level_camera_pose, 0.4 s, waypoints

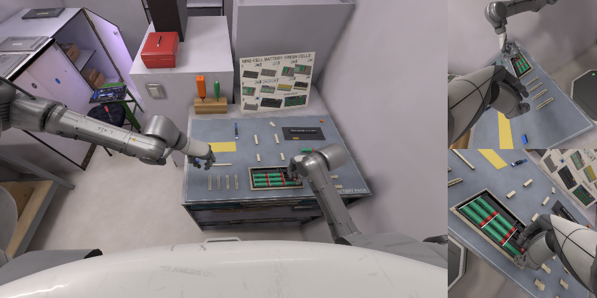R 308 685 297, 7 94 -33, -17 34 93, 23, tips 15 30 134, 26 70 135, 7 69 135, -11 46 66. L -85 604 316, 0 100 0, -100 0 -3, 12, tips 16 -36 134, 25 -65 135, 6 -65 135, -11 -44 71. Base. Camera 751, 0 84 55, 100 0 0
R577671324507594467483534593023t500500500i500500500m500500500r500500500 L479651329500600500400500497012t500500500i500500500m500500500r500500500 B500500500

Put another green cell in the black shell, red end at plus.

R589666331525595481425532558021t500501500r500498505 L479651329500600500400500497011t500499499r500500499
